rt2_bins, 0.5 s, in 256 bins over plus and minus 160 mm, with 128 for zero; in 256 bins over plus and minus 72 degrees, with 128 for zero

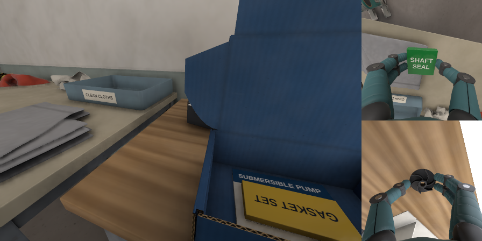R 504 -582 64, 0 0 -100, 65 -76 0, 48, tips 0 -32 145, 12 33 146, -12 33 147. L 410 534 183, 0 0 -100, 23 97 0, 53, tips 0 35 145, 12 -35 146, -12 -36 146. Base. Head -1 26. Camera 193 -2 200, 90 -1 -44, -2 -100 0

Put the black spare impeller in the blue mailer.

0 121 171 160 128 128 154 187 128 128 128 128 128 128 128 128 128 145 30 122 128 128 80 177 128 128 128 128 128 128 128 128 128 128 128 128 128 128
